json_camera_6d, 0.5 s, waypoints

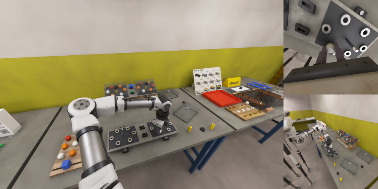R 115 230 614, 0 84 54, 55 -45 71, 26. Base. Camera 583, 0 -85 -53
{"arm": {"position": [0.115, 0.230, 0.614], "rotation": [-0.836, -0.299, 0.460, 0.549, -0.449, 0.705], "gripper": 0.026}, "base": [0.000, 0.000, 0.000]}

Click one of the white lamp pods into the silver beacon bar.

{"arm": {"position": [0.115, 0.243, 0.622], "rotation": [-0.836, -0.295, 0.463, 0.549, -0.443, 0.709], "gripper": 0.016}, "base": [0.000, 0.000, 0.000]}
